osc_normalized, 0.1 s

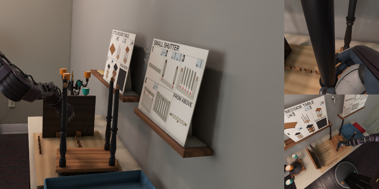R 457 -11 231, -8 63 -77, 97 -13 -20, 22, tips 12 22 104, 24 55 105, 4 58 106, -11 51 102, -24 53 92. Base. Camera 271 -1474 707, 36 91 -23, 93 -35 9

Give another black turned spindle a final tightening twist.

[-0.018, 0.005, 0.002, -0.001, -0.003, 0.007, 1.00, 0.000, 0.000, 0.000, 0.000, 0.000, 0.000, -0.002, -0.008, -0.008, 0.000, 0.000, 0.000, 0.000, 0.000, 0.000, 0.000, 0.000, 0.000]
